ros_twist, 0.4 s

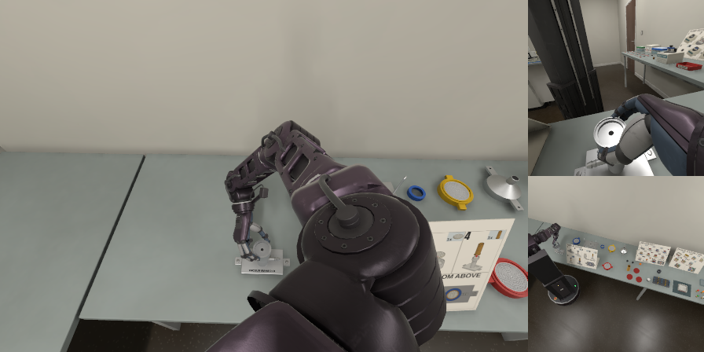R 267 -261 957, -71 -7 -71, -10 100 0, 45, tips 13 9 105, 20 66 105, 5 67 105, -8 33 53, -17 33 47. Base. Head -52 53. Camera 98 -61 1643, 38 -47 -80, -78 -62 0

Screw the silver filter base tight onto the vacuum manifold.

twist: {linear: {x: 0.000, y: -0.003, z: -0.002}, angular: {x: 0.00, y: 0.00, z: -0.78}}
gripper: {position: 0.030}
thumb: {thumb_x: 0.000, thumb_y: 0.003, thumb_z: -0.002}
index: {index_x: 0.000, index_y: -0.002, index_z: 0.000}
middle: {middle_x: 0.000, middle_y: -0.004, middle_z: -0.001}
ring: {ring_x: 0.000, ring_y: 0.000, ring_z: -0.007}
little: {little_x: -0.001, little_y: 0.000, little_z: -0.006}
cmd_vel: {linear: {x: 0.000, y: 0.000}, angular: {z: 0.000}}
head: {pan: 0.00, tilt: 0.00}
